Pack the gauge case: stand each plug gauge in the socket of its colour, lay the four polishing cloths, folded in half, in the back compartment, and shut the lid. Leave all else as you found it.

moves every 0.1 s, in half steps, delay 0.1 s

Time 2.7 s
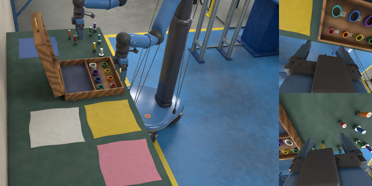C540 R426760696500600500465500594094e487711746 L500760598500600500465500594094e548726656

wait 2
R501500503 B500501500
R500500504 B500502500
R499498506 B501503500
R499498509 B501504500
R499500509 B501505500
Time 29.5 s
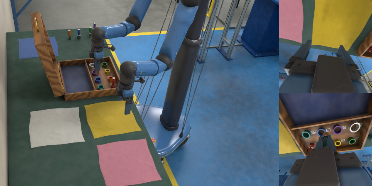C540 R466766613500600500465500594017e512718678 L509760532500600500465500594094e557726590

R526500436
R523504441
R521508448
R513522466
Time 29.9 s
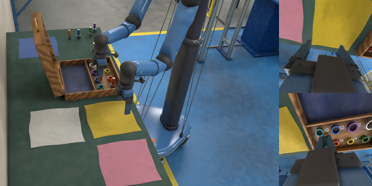C540 R471767599500600500465500594017e512711668 L509760532500600500465500594094e557726590

R506534485
R501524498
hold
hold
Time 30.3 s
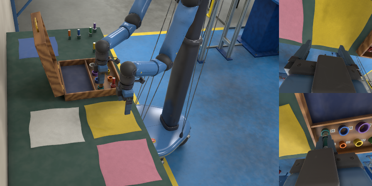C540 R473773594500600500465500594017e512708664 L509760532500600500465500594094e557726590

hold
R500506500
R501514498
R499518497
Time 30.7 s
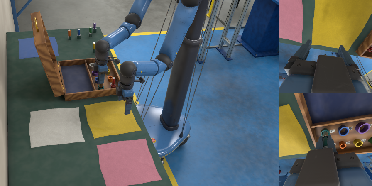C540 R473773594500600500465500594017e512708664 L509760532500600500465500594094e557726590

R500520500
R499520502
R501516503
R502508501
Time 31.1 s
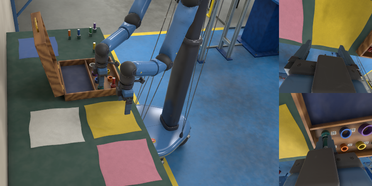C540 R473778594500600500465500594017e511707663 L509760532500600500465500594094e557726590

hold
hold
R500502500500500500523
hold
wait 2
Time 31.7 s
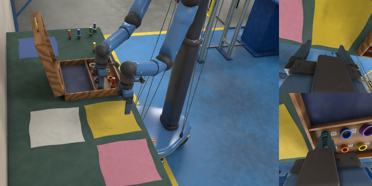C540 R473779594500600500465500594017e511707663 L509760532500600500465500594094e557725590

hold
hold
hold
hold
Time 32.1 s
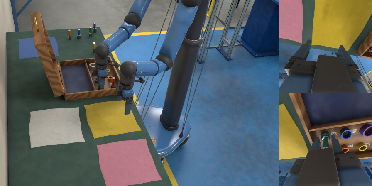C540 R473779594500600500465500594040e511707663 L509760532500600500465500594094e557726590

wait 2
R500478500
R500456500
R499444502
R499442506
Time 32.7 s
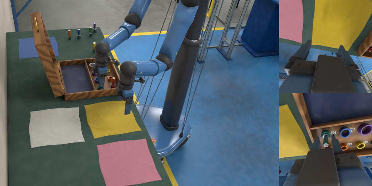C540 R473774594500600500465500594040e512708664 L509760532500600500465500594094e557725590

R488456525
R474474548
R467490564
R461498570
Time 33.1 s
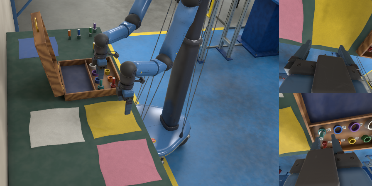C540 R470765599500600500465500594040e511711668 L509760532500600500465500594094e557726590

R458502575
R458500580
R459500582
R456502583500500500503
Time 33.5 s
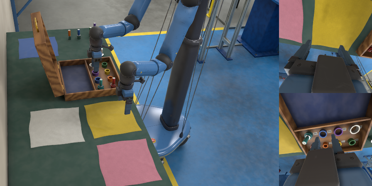C540 R461765616500600499465500594040e510717679 L509760532500600500465500594094e557725590

R454502587
R453500588
R452500590
R451502592
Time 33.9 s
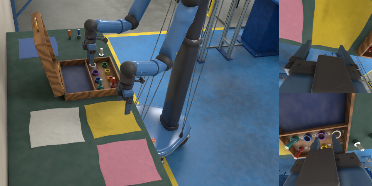C540 R452765635500600499465501594043e510721689 L509760532500600500465500594094e557725590

R450502594
R450500594
R450500594
R450500594
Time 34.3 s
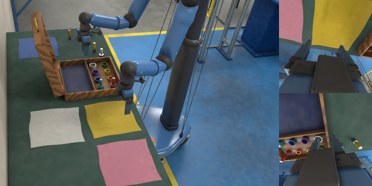C540 R441765656500600499465501594043e508723697 L509760532500600500465500594094e557726590

R451500592
R451500592
R452502590
R453500588502500501500
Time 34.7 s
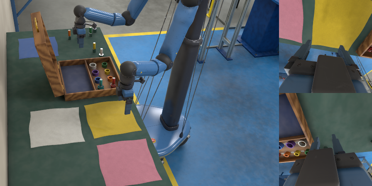C540 R430765677500600499465501594043e504723704 L509760532500600500465500594094e557726590

R454500587
R455500585
R456500583
R458500580
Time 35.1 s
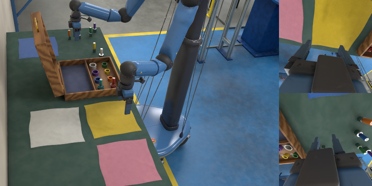C540 R420766696500600499465501594043e498721710 L509760532500600500465500594094e557726590

R458500575
R460500572
R462500568
R467500564502500501503
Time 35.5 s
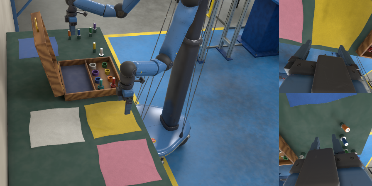C540 R411766714500600499465501594043e490717717 L509760532500600500465500594094e557726590

R469500561
R471504553
R482518536
R492534518
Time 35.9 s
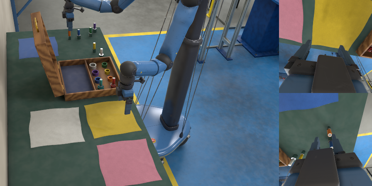C540 R404767727500600500465500594043e484712722 L509760532500600500465500594094e557726590

R496542507
R499542502
R500538500
R500534500
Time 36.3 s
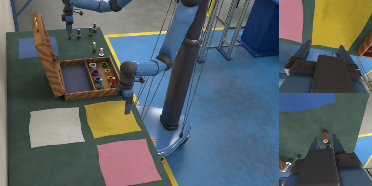C540 R403775730500600500465500594046e482710723 L509760532500600500465500594094e557726590

R500526500
R501518498
R501508498
hold
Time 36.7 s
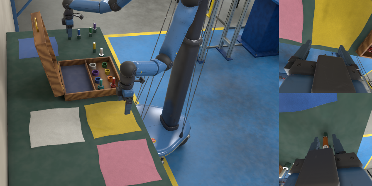C540 R403781730500600500465500594046e482710723 L509760532500600500465500594094e557726590

R502500501500500500496
hold
hold
hold
hold
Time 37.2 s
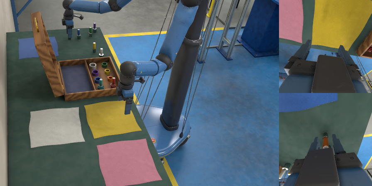C540 R403782730500600500465500594042e482710723 L509760532500600500465500594094e557726590

R500498500500500500496
hold
R500500500500500500496
R500500500
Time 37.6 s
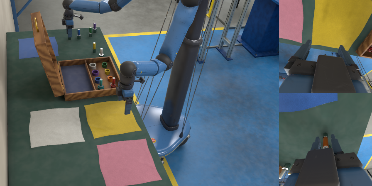C540 R403782730500600500465500594034e482710723 L509760532500600500465500594094e557726590

R500500500500500500496
hold
R500498500500500500496
hold
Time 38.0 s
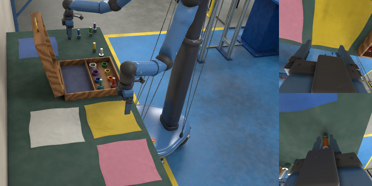C540 R403782730500600500465500594026e482710723 L509760532500600500465500594094e557726590

R500500500500500500496
hold
R500500500500500500496
hold
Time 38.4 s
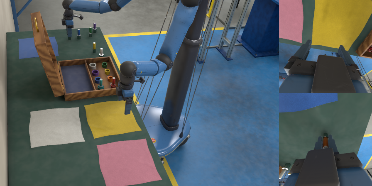C540 R403782730500600500465500594018e481710723 L509760532500600500465500594094e557726590

R502498501500500500496
hold
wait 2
R501498498500500500496
hold
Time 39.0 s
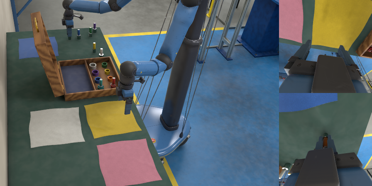C540 R403782730500600500465500594017e482710723 L509760532500600500465500594094e557726590

R500500500
hold
hold
R500480500
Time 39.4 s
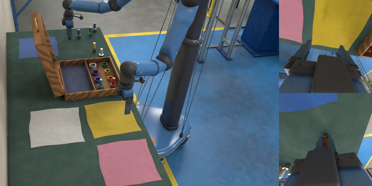C540 R403782730500600500465500594017e481710723 L509760532500600500465500594094e557725590

R500458500
R501446498
R505444496
R515448483
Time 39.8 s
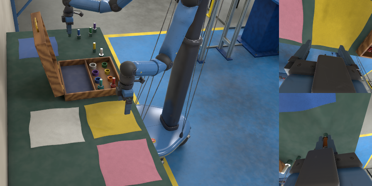C540 R403774730500600500465500594017e483711723 L509760532500600500465500594094e557726590

R525458468
R534476453
R543492442
R549498436
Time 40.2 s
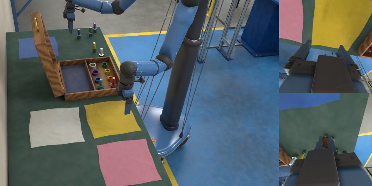C540 R408766723500600500465500594017e487715720 L509760532500600500465500594094e557726590

R550500434
R551500433
R555500430
R556500428
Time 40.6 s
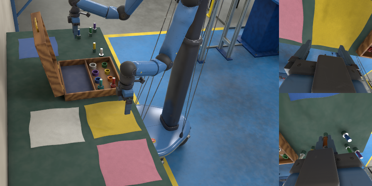C540 R419766708500600501465499594017e497721714 L509760532500600500465500594094e557726590

R557500427
R556500424
R559500423
R559500423
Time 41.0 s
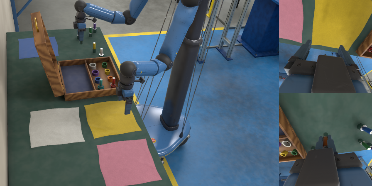C540 R431766692500600501465499594017e507725710 L509760532500600500465500594094e557726590

R559500423
R559500423
R559500423498500499500
R559498423
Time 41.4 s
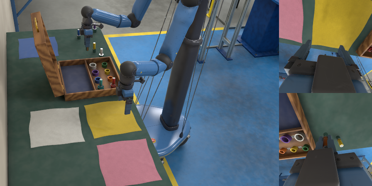C540 R444766674500600501465499594017e514727706 L509760532500600500465500594094e557726590

R559500423
R558500425
R555498426
R554498427
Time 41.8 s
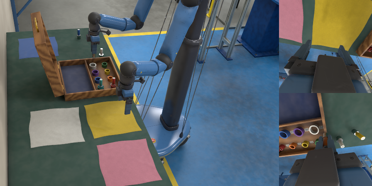C540 R456766657500600500465500594017e519728702 L509760532500600500465500594094e557726590

R553500429
R551500433
R550500434
R549500436
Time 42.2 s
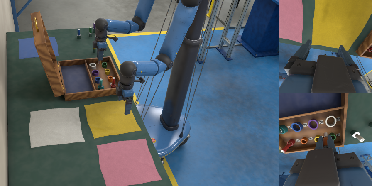C540 R468766641500600500465500594017e521728697 L509760532500600500465500594094e557726590

R547498439
R544498445
R540500447
R536504449
